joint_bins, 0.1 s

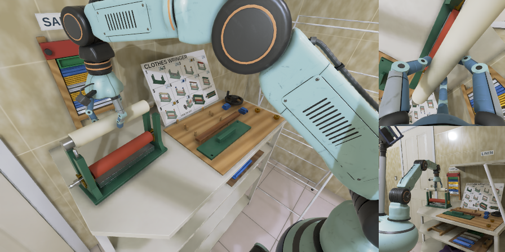R joints -22 39 53 -3 80 13, 576 232 208, 0 0 -100, 99 16 0, 55, tips 0 -31 146, 30 23 151, -30 23 151. Torso joints 266. Base. Camera 102 371 524, 57 -56 -60, -68 -73 3

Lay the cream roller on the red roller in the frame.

128 129 131 128 124 127 72 128 128 128 128 128 128 128 128 128 128 128 128 128
